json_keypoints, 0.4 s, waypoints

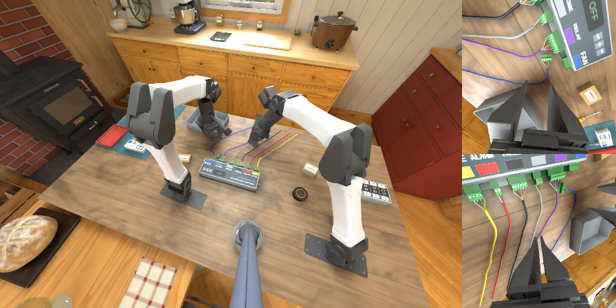R 355 106 101, 4 44 -90, -4 90 44, 7. L 318 254 96, 2 -4 -100, -80 60 -4, 42. Camera -92 26 635, 54 21 -81, 35 -93 0
{"right": {"points": [350.0, 53.2, 208.3, 355.7, 93.3, 94.6, 354.6, 117.8, 106.4]}, "left": {"points": [315.9, 258.7, 216.3, 292.9, 272.0, 95.2, 342.5, 235.1, 97.6]}}

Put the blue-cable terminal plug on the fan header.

{"right": {"points": [369.8, -1.4, 219.6, 379.2, 33.7, 104.4, 379.6, 58.7, 115.3]}, "left": {"points": [288.7, 242.3, 174.2, 259.9, 248.5, 53.8, 318.3, 228.1, 54.7]}}
